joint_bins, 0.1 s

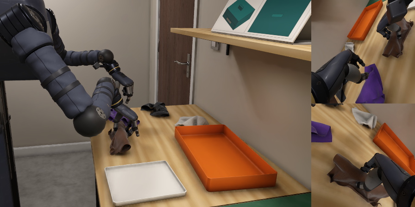R joints 34 18 -76 110 9 -92 76, 393 10 37, -14 0 -99, 99 3 -14, 23, tips 15 9 124, 21 48 125, 4 46 125, -13 48 122, -28 90 109. L joints 6 56 -26 129 47 -61 9, 407 208 122, 0 0 -100, -79 62 0, 11, tips 15 -28 124, 16 -65 125, 6 -43 74, -10 -40 66, -22 -39 59. Torso joints 774. Base. Camera 265 -1173 520, 20 94 -28, 98 -20 2

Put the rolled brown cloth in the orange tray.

129 128 129 129 129 126 128 21 128 128 128 128 128 128 128 128 128 128 128 128 128 128 128 128 128 128 128 128 128 128 29 128 128 128 128 128 128 128 128 128 128 128 128 128 128 128 128 128 128 128
